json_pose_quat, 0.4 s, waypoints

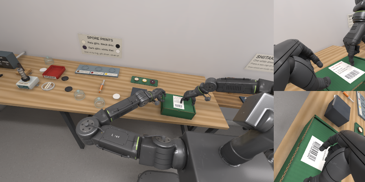R 468 -30 132, -4 -17 -99, 26 95 -17, 41, tips 13 3 104, 12 78 105, 5 37 62, -9 34 55, -18 33 50. L 442 146 188, 13 -66 -74, -85 30 -43, 13, tips 13 -21 104, 13 -57 105, 6 -36 62, -8 -34 56, -18 -32 50. Base. Camera -116 341 784, 71 -2 -71, 6 -99 9
{"right": {"position": [0.468, -0.030, 0.132], "rotation": [0.010, -0.130, -0.988, 0.085], "gripper": 0.041, "thumb": [0.013, 0.003, 0.104], "index": [0.012, 0.078, 0.105], "middle": [0.005, 0.037, 0.062], "ring": [-0.009, 0.034, 0.055], "little": [-0.018, 0.033, 0.050]}, "left": {"position": [0.442, 0.146, 0.188], "rotation": [0.122, 0.482, -0.798, 0.340], "gripper": 0.013, "thumb": [0.013, -0.021, 0.104], "index": [0.013, -0.057, 0.105], "middle": [0.006, -0.036, 0.062], "ring": [-0.008, -0.034, 0.056], "little": [-0.018, -0.032, 0.050]}, "base": [0.000, 0.000, 0.000]}

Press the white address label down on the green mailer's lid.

{"right": {"position": [0.447, -0.117, 0.171], "rotation": [0.008, -0.132, -0.988, 0.083], "gripper": 0.043, "thumb": [0.013, 0.002, 0.104], "index": [0.013, 0.077, 0.105], "middle": [0.004, 0.036, 0.062], "ring": [-0.008, 0.033, 0.056], "little": [-0.017, 0.032, 0.050]}, "left": {"position": [0.442, 0.145, 0.188], "rotation": [0.122, 0.483, -0.797, 0.341], "index": [0.013, -0.056, 0.105], "middle": [0.005, -0.036, 0.062], "ring": [-0.008, -0.034, 0.055], "little": [-0.017, -0.032, 0.050]}}
